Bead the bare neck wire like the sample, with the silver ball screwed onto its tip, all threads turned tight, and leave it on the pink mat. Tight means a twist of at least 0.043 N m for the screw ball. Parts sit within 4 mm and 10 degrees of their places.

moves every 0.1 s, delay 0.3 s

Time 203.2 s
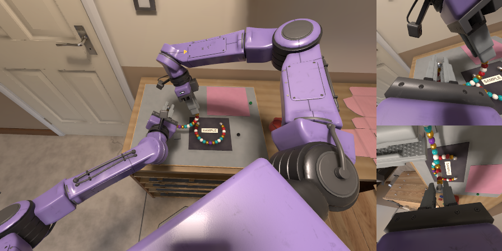C558 R505637352539587471490535593021e558561342 L478633357515522596588541477014e404611253 E468558

R500500500472437521500
R500500500472437521500
R500500499472437521500
R500500499477448518500
R500500499486467511500
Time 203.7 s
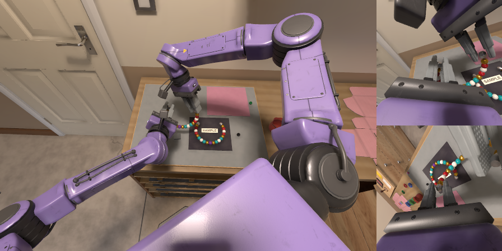C558 R505637353539587471416547529021e556558342 L478633357515522596588541477014e404611253 E468558

R500500500494485505500
hold
hold
hold
R500500500500500500479
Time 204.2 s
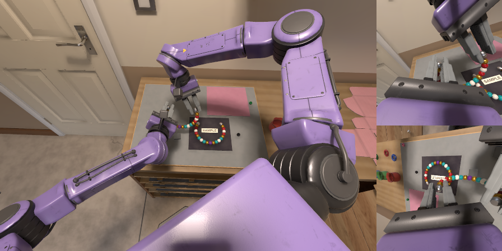C558 R505637352539588471408533478021e556557342 L478633357515522596588541477014e404611253 E468558

hold
hold
hold
R500499499505511496500
R500499499513530490500e502506501
R500499499521548484500
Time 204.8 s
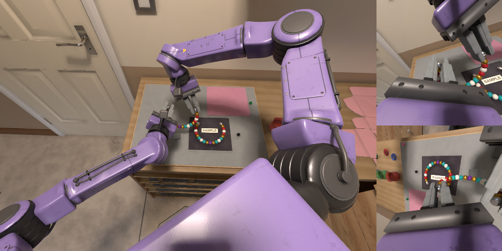C558 R505637353539588471408533478014e556557342 L478633357515522596589541477014e404611253 E468558

R500500500525558481500
R500500500527562479500
R500500500527563479500
R500500499528563479500
R500500499527563479500
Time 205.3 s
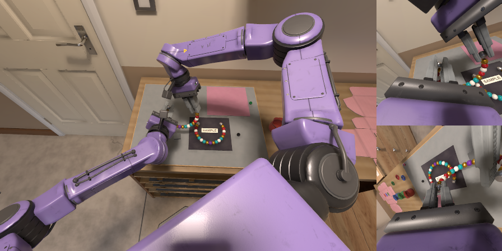C558 R505637353538588471423548543014e557559342 L478633357515522596589540477014e404611253 E468558

R500500499527563478500
R500500499527563478500 L500499500501500501500
R500500500527563478500e502509501
R500499500528563479500
R500499500527563479500
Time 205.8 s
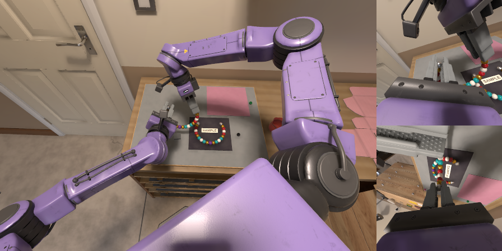C558 R505637353538588471504530595014e558561342 L478633356515522596588540477014e404610253 E468558

R501500499527563479500
R500500499527563479500
R500500499528563479500
R500499499528563479500
R500500499527563479500
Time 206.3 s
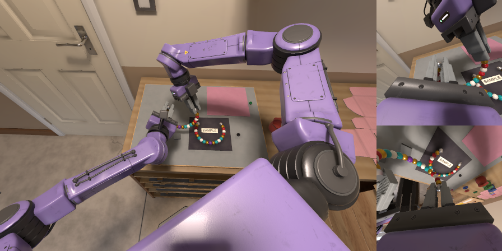C558 R505638353538588471581483556014e559564342 L478633356515522596588541477014e404611253 E468558

R500499500527563479500
R500500500527563479500e503510500
R500500500527563478500
R500500499527563478500
R500500499527563478500
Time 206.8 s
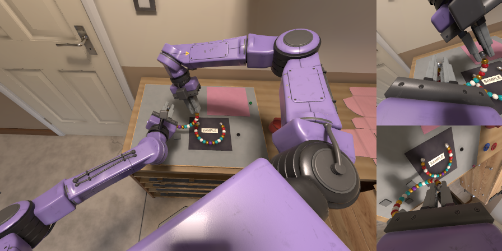C558 R505637353538588471580453463014e561567342 L478633357515522596588541477014e404611253 E468558

R500500499527563478500
R500500499527563479500
R500500500527563479500
R500500500527563479500e502513499
R500500500527563479500
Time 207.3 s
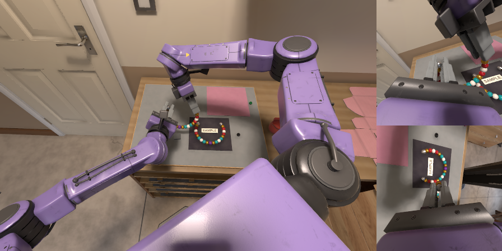C558 R505637353538588471502468405014e561571342 L478633356515522596588541477014e404610253 E468558

R500500499523552482500
R500499499514533489500
hold
hold
hold
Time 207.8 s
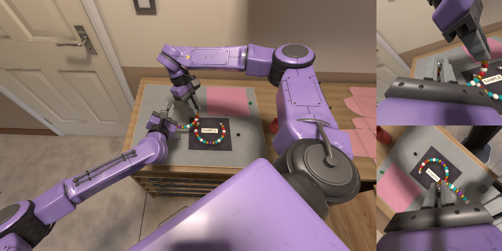C558 R505638353539588471429509430014e562576342 L478633356515522596588541477014e404611253 E468558

hold
R500500500500500500510
R500500500500500500507
hold
hold
R500500499499497501500
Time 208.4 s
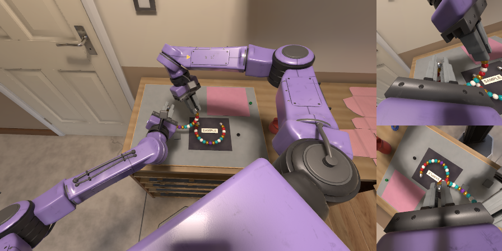C558 R505638352539588471426510433023e562576342 L478633357515521596588541477014e404611253 E468558

R500500499491480506500
R500500500483461513500
R499499500476446518500
R499499500473440520500
R500500499473438521500
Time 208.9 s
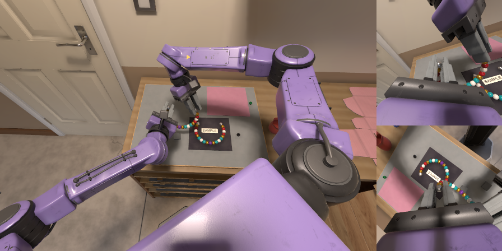C558 R505638352539587471439501421021e562575342 L478633357515521597588541477014e404611253 E468558

R500500500473437521500
R500500500473437521500
R500499500472437521500
R500499500472437521500 L500500499499500499500
R500499500472437521500
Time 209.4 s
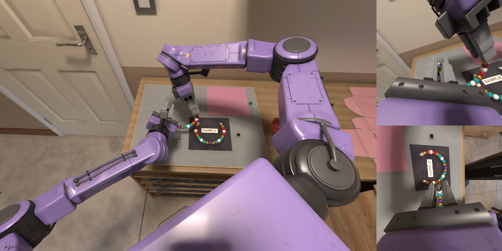C558 R505638352539588471525460412021e561570342 L478633357515521597588541477014e404611253 E468558

R500500499473437521500e498494500
R500500500473437521500
R500500499473437521500
R500500500472437521500
R500500500472437521500
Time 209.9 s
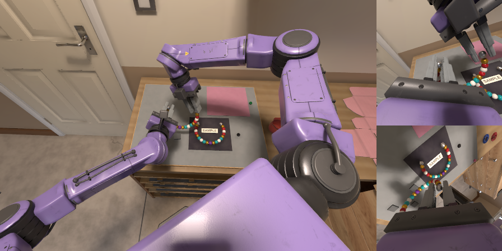C558 R505637352539588471589456487021e560566342 L478633356515522596588541477014e404610253 E468558

R500499500472437521500
R500499500473438521500
R500499499473438521500
R500500500473437521500
R500500500472437521500
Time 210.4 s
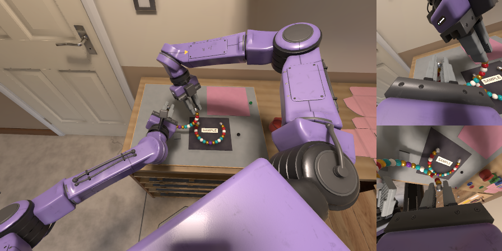C558 R505637352539587471567495574021e559563342 L478633356515522596588540477014e404610253 E468558

R500500500472437521500e498496500
R500500500472437521500
R500500500472437521500
R500500500473437521500
R500499499473437521500
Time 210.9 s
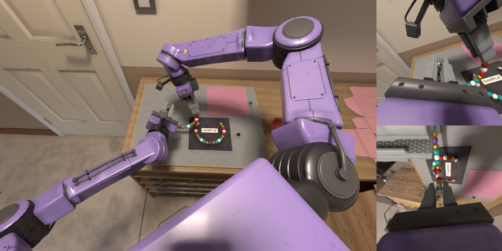C558 R505637353539588471481539590021e558560342 L478633356515522596588540477014e404610253 E468558

R500499499473437521500
R500500499472437520500
R500500500474441519500
R500500500481457514500
hold
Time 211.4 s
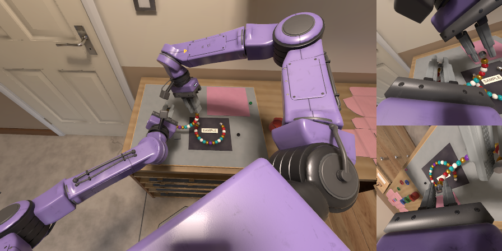C558 R505637352538588471413545520021e557558342 L478633356515522596588540477014e404610253 E468558

hold
hold
hold
R500500500500500500479
hold
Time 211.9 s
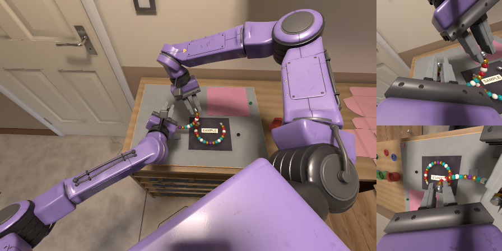C558 R505638352539588471408533478021e556557342 L478633356515522596588540477014e404610253 E468558

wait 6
R500500500501503499500
R500500500509520493500
R500500500517539487500e502506501
R500500499524554482500
R500500499526560480500
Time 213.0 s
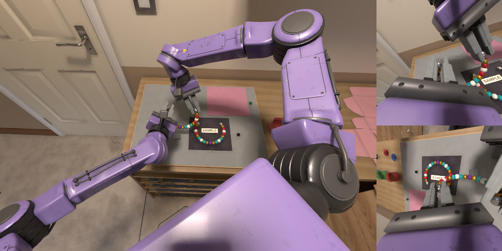C558 R505638353538588471408534480014e556557342 L478634356515522596588540477014e404610253 E468558

R500499499527562479500
R500499500527563479500 L500499500501500500500
R500500500528563479500
R500500500528563479500
R500500499528563479500e503509501
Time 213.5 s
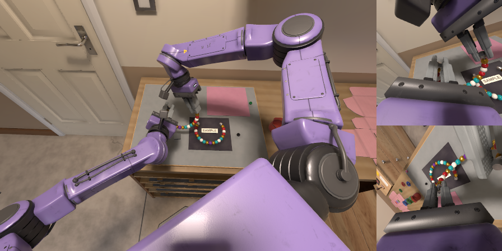C558 R505638352539588471435548559014e557559342 L478634356515522596589540477014e404610253 E468558

R500500499527563479500
R500500499527563479500
R500499500527563479500
R500499500527563479500
R500499499527563479500
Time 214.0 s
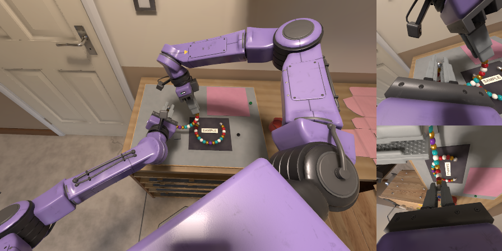C558 R505638352539588471522521595014e559562342 L478634356516522596588540477014e404611253 E468558

R500500499528563479500
R500500499528563479500
R499500500528563479500
R500500500527563479500e503510500
R499500500527563479500
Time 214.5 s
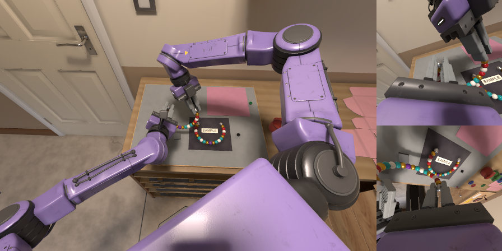C558 R505638352539588471588474540014e560565342 L478633356516522596588540477014e404611253 E468558

R500499499527564479500
R500499499528564479500
R500500500528564479500
R500500500528563478500
R500500500527563478500
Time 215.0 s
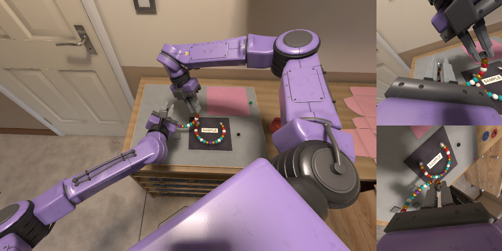C558 R505637352538588471569452446014e561568342 L478633357515522596589540477014e404610253 E468558

R499500500527564478500e501513500 Le500500499
R500500500527564479500
R500500500528564479500
R500500500526561480500
R500500500519544486500
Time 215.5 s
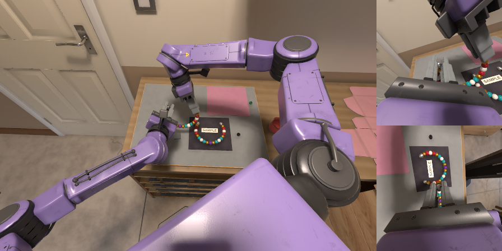C558 R505637352539588471484476404014e562572342 L478633357516522596588540477014e404610253 E468558

R500500500510524492500
hold
hold
hold
hold
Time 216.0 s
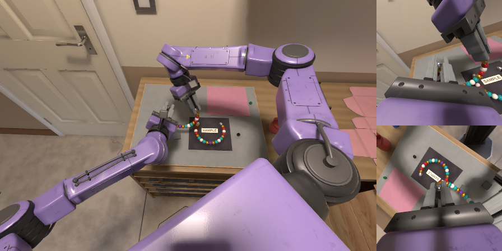C558 R505637353539588471427510432013e562575342 L478633356516522596588541477014e404611253 E468558

R500499499500501500517
hold
hold
R500500500
R498496501
R494487504
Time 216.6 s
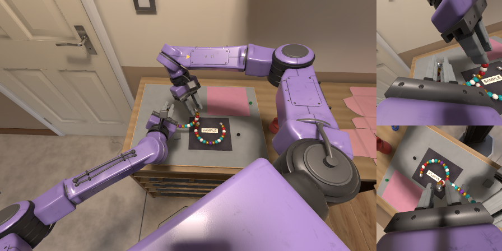C558 R505637352539587471426511433030e562575342 L478633356515522596588541477014e404611253 E468558

R498476511501500501500
R508466520503500504500
R524463528505500506500
R537464532506500508500
R541470530506500508500
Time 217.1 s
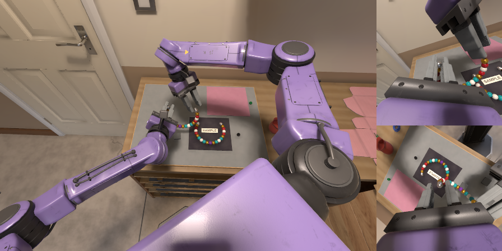C558 R504631355538588472426510434030e562572342 L478633356515522596588541477014e404611253 E468558

R536477525505500507500
R525484517
R513491509502499502500
hold
hold
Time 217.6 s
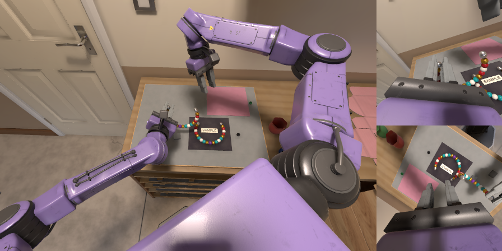C558 R518619367528594478425507434030e575566337 L478633356515522596588541477014e403611253 E468558

hold
hold
B500500496
B500500488
B500500477
B500500468
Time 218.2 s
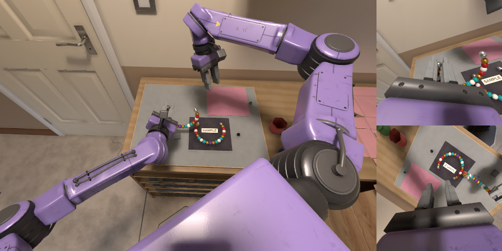C558 R520618368527594479425507434030e577566337 L478633356515522596588541477014e404611253 E468558

R502500500500501500500 L502500500 B500500460
B500500452
B500500444
R501500499 L501499500 B500500437
B500500431
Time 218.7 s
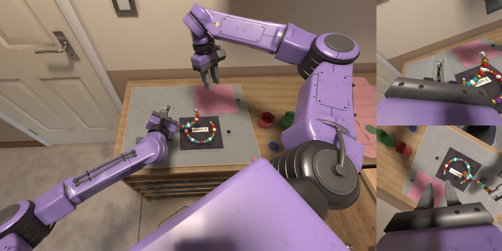C558 R520618368528594479425507434030e577566337 L478633356515522596588541477014e404611253 E468558

B500500426
B500500422
L501499499 B500500419
B500500416
L501499499500501500500 B500500414
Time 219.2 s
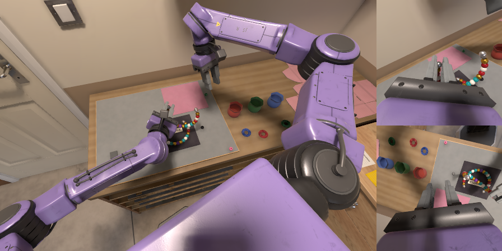C558 R520618368527594479425507435030e577566337 L478633357515522596588541477014e404611253 E468558

R501500499 B500500414
B500500415
B500500416
B500500418
B500500422
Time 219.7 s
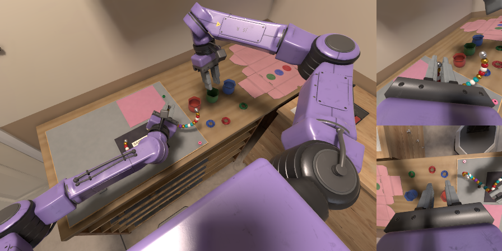C558 R520619368527594479425507434030e577566337 L479633357516522596588541476014e404611253 E468558

B500500427
R499499500 B500500433
L499500499 B500500439
B500500446
B500500454
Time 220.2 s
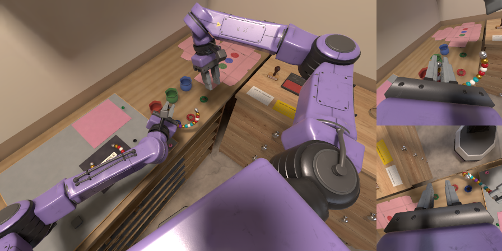C558 R520619368527594479425507435030e577566337 L479633357516522596588541476014e404610253 E468558

B500500462
B500500471
R498500499 L498499499 B500500480
B500500490
R497500500 L498499499500499500500
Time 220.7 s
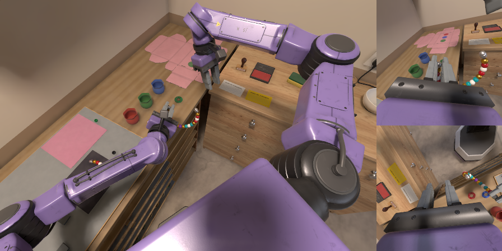C558 R520618368527594479425507435030e577566337 L479633357516522596588541476014e404611253 E468558

R498499500 L498500500
hold
L500500500
hold
hold
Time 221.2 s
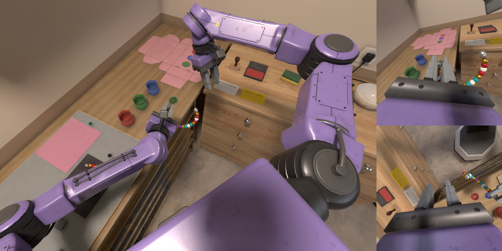C558 R519618368528594479425507435030e577566337 L478633357515522596588541477014e404610253 E468558

hold
E502500
E517498
E546493
E582488
E613483
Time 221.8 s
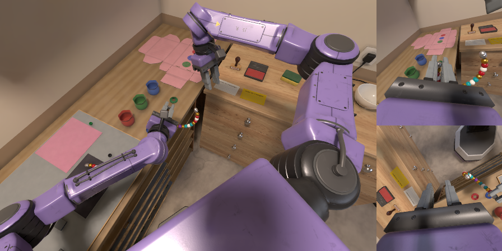C558 R521618368527594479424507436030e578566336 L480633357516522596588541476014e404611254 E468558

E632480
E635480
E622482
E594486
E557491
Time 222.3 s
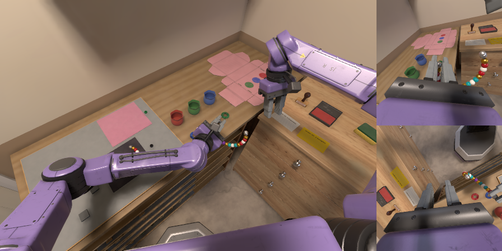C554 R587620335512594468402507484030e619567278 L546635347564522574563541434014e428612298 E499553

hold
hold
hold
hold
hold
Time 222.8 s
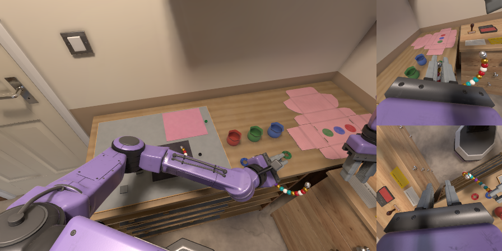C551 R615621300501594465402507517030e627568236 L580636324584522549538541417014e453613316 E518551

hold
L494501504497498500500
L488503508493496500500
L478505516488493499500
L470507521484490499500
L464508525481489499500
L462509526480488499500
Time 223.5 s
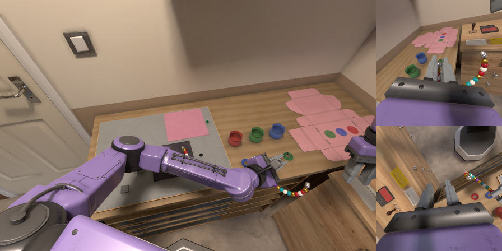C551 R615621299501594466402507517030e627568235 L577636326582525551541536416014e450613317 E518551

L461510527479487500500
L462510527479487500500
L462510526479487500500e471498500
L462509526479487499500e471497499
L461510526479487499500e471496499
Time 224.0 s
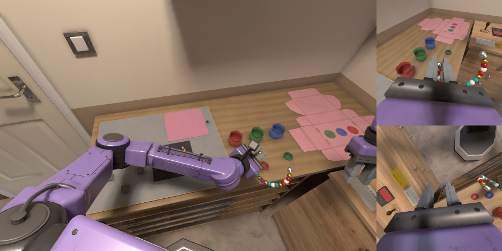C551 R615621299501594465402507517030e627568235 L562640337574539555555512417014e439611319 E518551

L461509526479487499500e472493500
L461510525479488499500
L462509525479488499500
L462509525479488499500
L462509525479487500500
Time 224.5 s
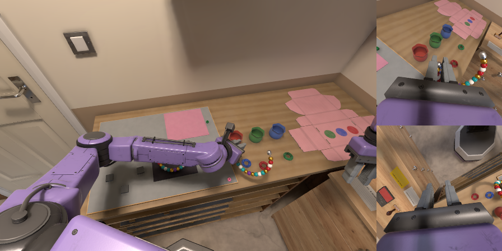C551 R615621299501594466402507517030e627568235 L546644347564555553569487429014e427609318 E518551

L462509524479487500500
L462509524479487500500
L462509524479487499500
L462509524479487499500e482494495
L462509524479488499500e484495495
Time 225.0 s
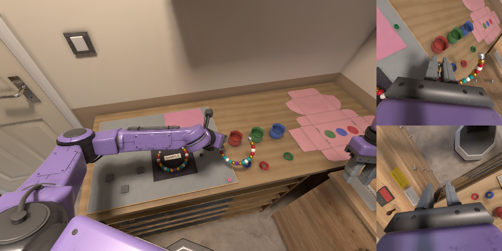C551 R615621299501594466402507517030e627568235 L530649358556570545580468449014e417605318 E518551

L462509524479488499500
L462508524479488499500
L462508523479487500500
L462508523479487500500
L462507523479487500500
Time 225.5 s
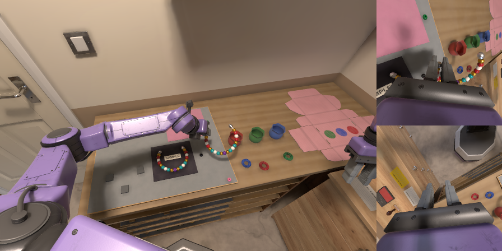C551 R615621299501594465402507517030e627568235 L515653368550581532586456476014e411602316 E518551

L463507523480487499500
L463507522480488499500
L463507522479488499500
L463507523479488499500
L463507523479487499500
